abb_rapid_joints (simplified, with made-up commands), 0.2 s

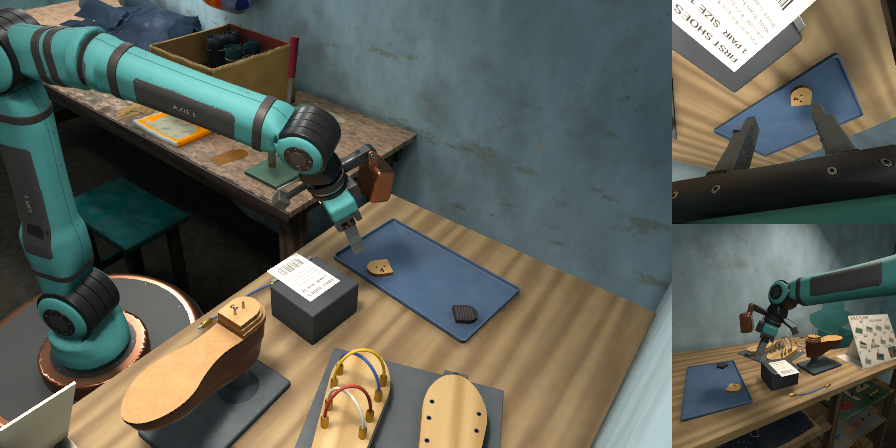R joints -37 -3 105 15 62 -45, 533 419 136, 8 35 -93, -97 24 0, 60. Camera 1149 -90 743, -64 49 -59, 59 81 3
MoveAbsJ [-36.9,-2.6,104.6,15.3,62.0,-44.5], v10, fine, tool0;
g_MoveTo 60.1;

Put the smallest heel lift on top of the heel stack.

MoveAbsJ [-43.0,0.8,103.9,8.5,60.4,-29.8], v300, fine, tool0;
